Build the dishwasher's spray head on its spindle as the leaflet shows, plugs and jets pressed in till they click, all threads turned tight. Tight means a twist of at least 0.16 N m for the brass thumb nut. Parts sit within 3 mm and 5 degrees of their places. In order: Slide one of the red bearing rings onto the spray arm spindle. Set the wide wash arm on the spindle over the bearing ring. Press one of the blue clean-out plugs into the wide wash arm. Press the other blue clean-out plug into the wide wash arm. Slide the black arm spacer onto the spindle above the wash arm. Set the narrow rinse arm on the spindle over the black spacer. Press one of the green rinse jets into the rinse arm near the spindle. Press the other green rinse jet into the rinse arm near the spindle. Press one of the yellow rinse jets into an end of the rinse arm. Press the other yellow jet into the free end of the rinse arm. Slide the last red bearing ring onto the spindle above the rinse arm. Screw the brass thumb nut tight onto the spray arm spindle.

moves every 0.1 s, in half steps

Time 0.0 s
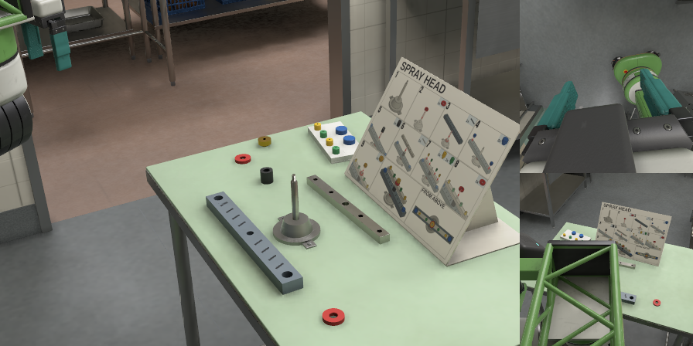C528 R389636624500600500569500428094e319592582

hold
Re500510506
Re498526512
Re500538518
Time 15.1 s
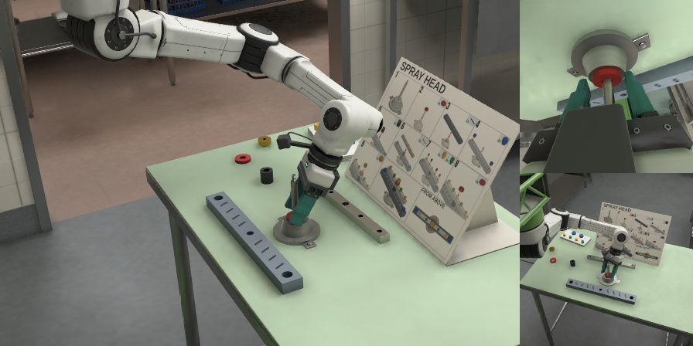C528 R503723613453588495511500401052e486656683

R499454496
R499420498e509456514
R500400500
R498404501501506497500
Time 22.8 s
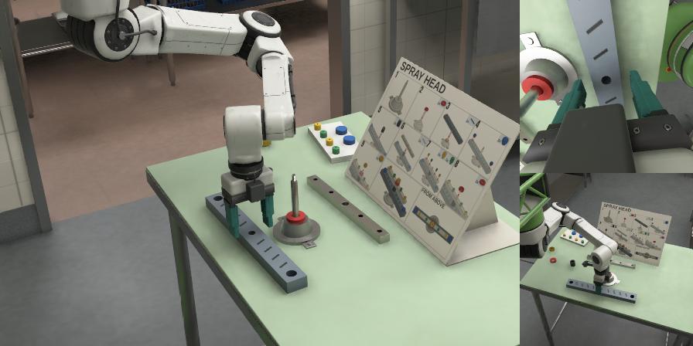C528 R481726604500600500411500454066e488650685

R502526499
R500520500
R498512501
hold
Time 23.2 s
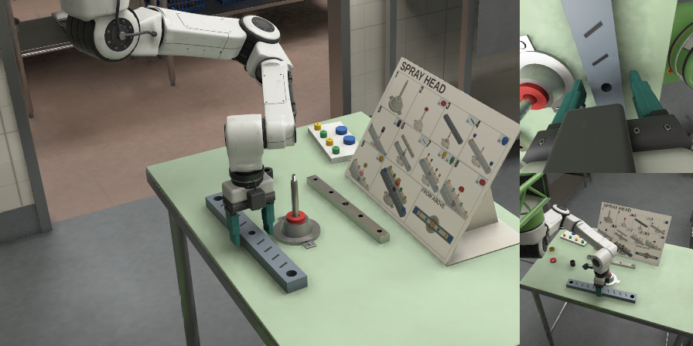C528 R482730604500600500411500454066e487653685

hold
R500498500500500500466
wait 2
R500500500
hold
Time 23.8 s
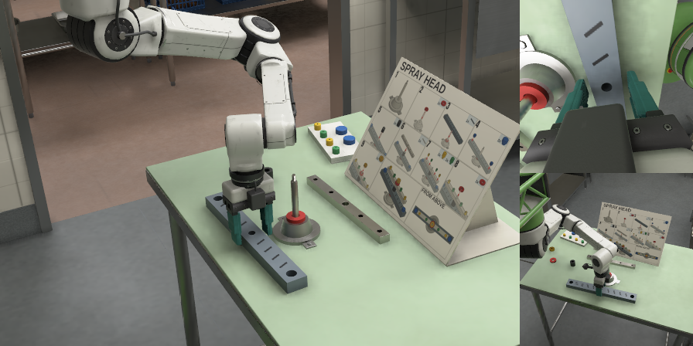C528 R482730604500600500411500454054e487653685

hold
hold
hold
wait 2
R502472499
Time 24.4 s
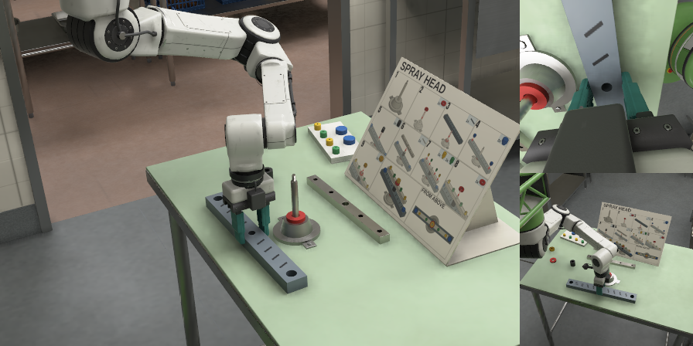C528 R482730604500600500411500454044e487653685

R507442502
R516418505500502500500
R523408507e510438511
R528404508500502500500e510430511
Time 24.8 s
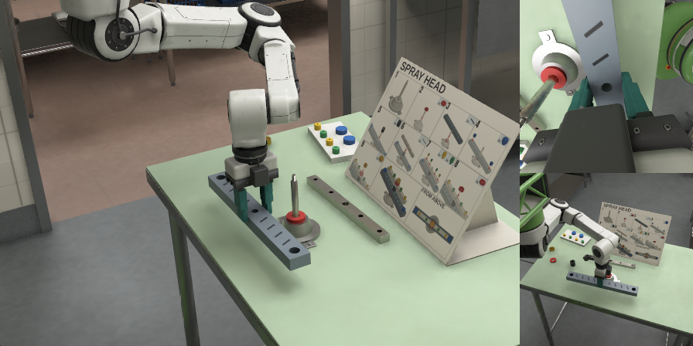C528 R485714605500600500411500455044e488644687

R530404507500504500500
R528410508500504500500
R525416506
R523430505500502500500
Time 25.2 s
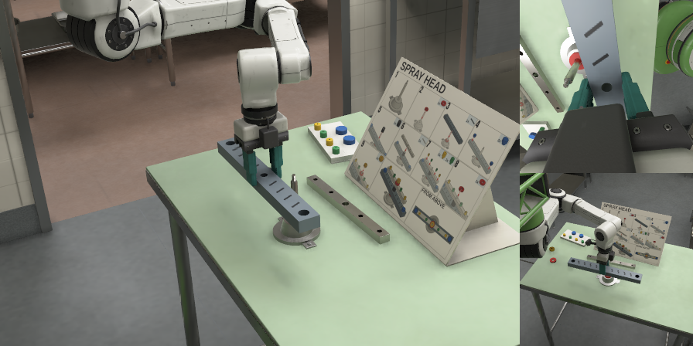C528 R491695607500600500410500457044e489631689

R518446504
R509470503
hold
hold
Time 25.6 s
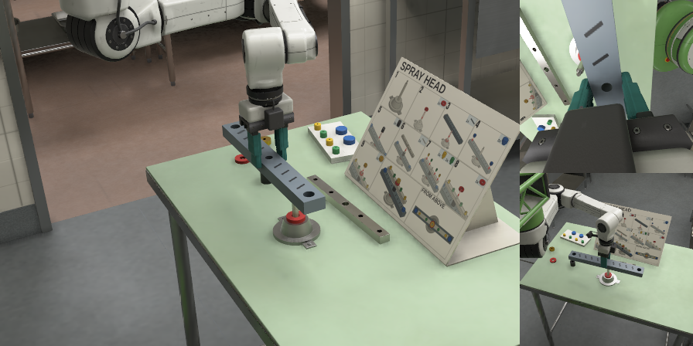C528 R493688607499600500409500457044e489627690

hold
hold
hold
R500500500
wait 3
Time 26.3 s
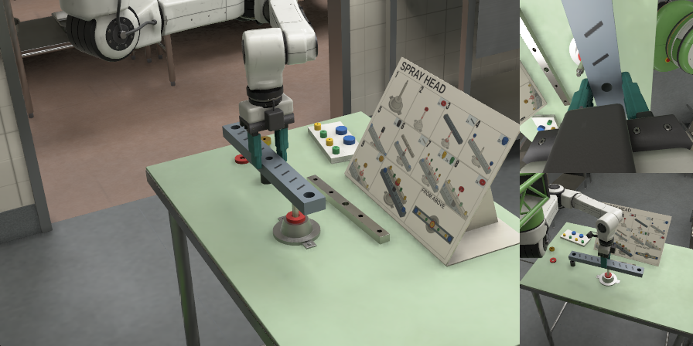C528 R493689607500600500410500457044e489627690

R518500509e494492508
R540502518
R551506525
R548514524
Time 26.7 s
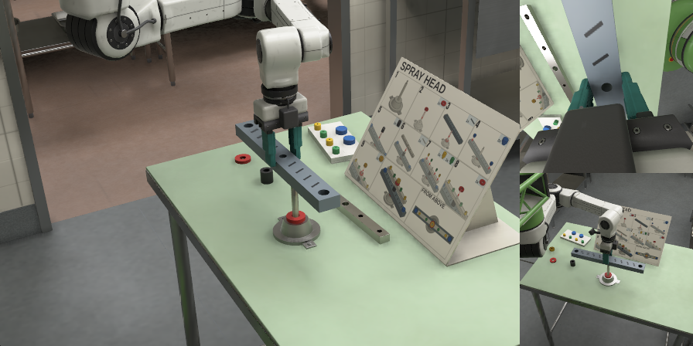C528 R501690611499600500409499458044e487627692

R533520516
R518526509
R507528502
R502526499
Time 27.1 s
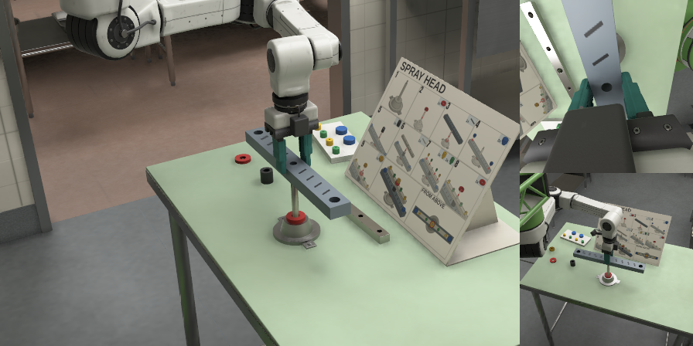C528 R505696613499600500409499457044e486630693

R497522499
R500524500
R500534500e501516496
R500548500e501520496
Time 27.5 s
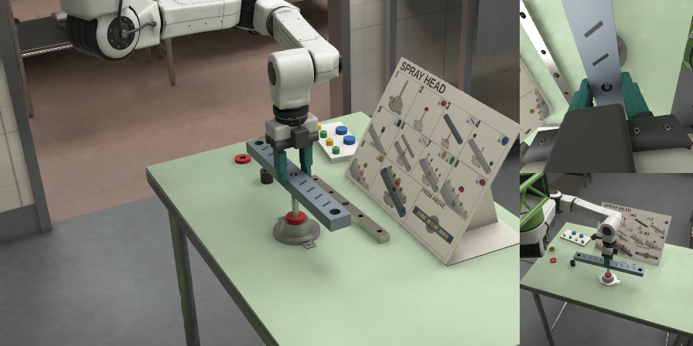C528 R505703613499600500410500457044e486634692

R498562501
R498572501
R500568500
R500552500502502499500
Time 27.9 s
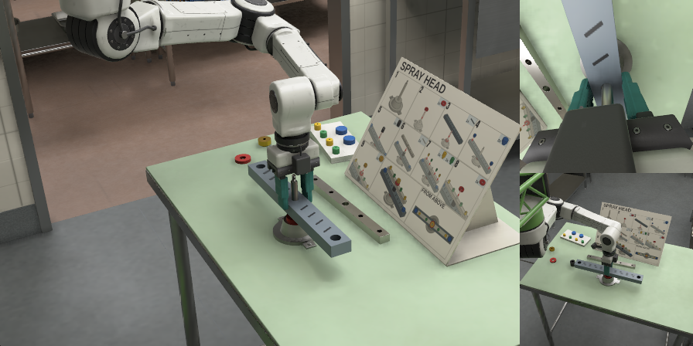C528 R505717613499600500409500458044e485642691

R500526500
hold
hold
R498502501500500500513
hold
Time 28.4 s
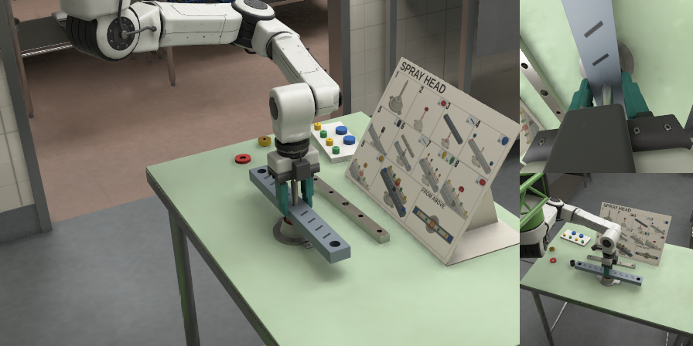C528 R505719613500600500409500458044e485644691

hold
hold
hold
hold
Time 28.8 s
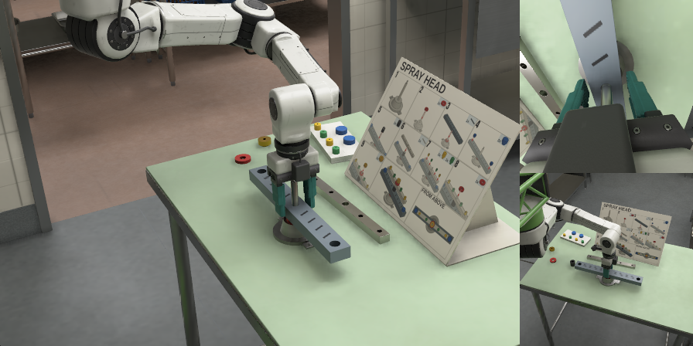C528 R504719613500600500409500458057e485644691

R500482500
R500452500e506468504
R502422499500498500500e507450508
R500404500500494500500e505444509
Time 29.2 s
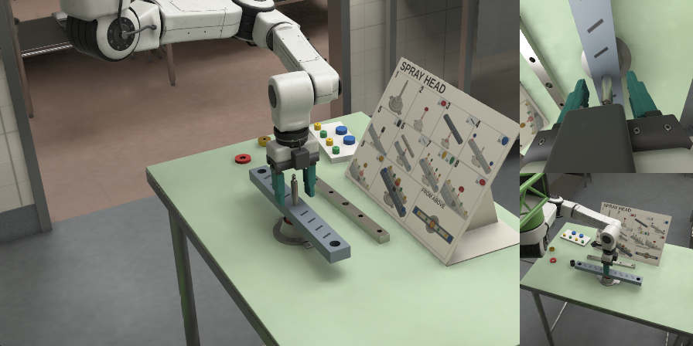C528 R505713613500600500409500458057e486638692

R506406519500486500489e492446520
R518424547500476500500
R529450575500468500500
R535476592500464500500
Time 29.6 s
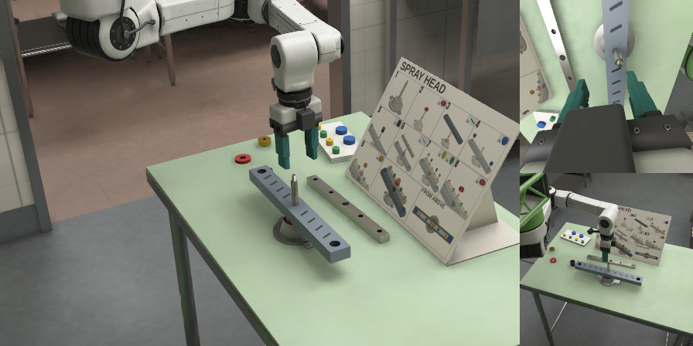C528 R508694622500600500417500444056e480629699

R535498600500464500500
R538508601500464500500e441498545
R537512599500464500500e447498537
R537512599500464500500
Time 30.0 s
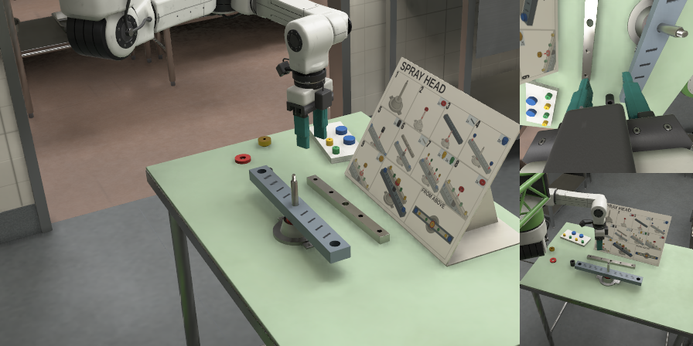C528 R516695642500600500435500424046e468629709

R536514600500464500500
R536514600502464499500
R537514599502464499500
R537512599502464499500e477502512
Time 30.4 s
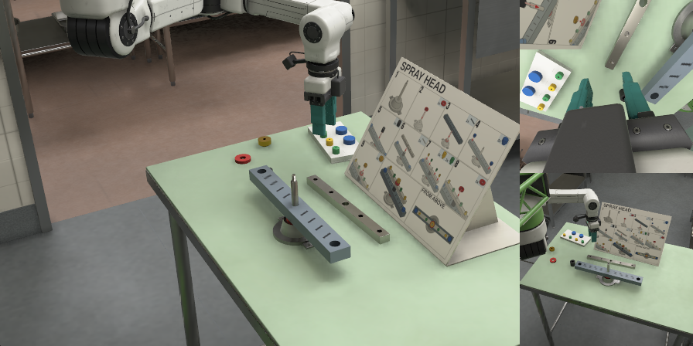C528 R524698664500600500457500410046e459631714

R537512599500464500500e480498511
R537512599500464500500
R537514599500464500500
R537518597502466499500
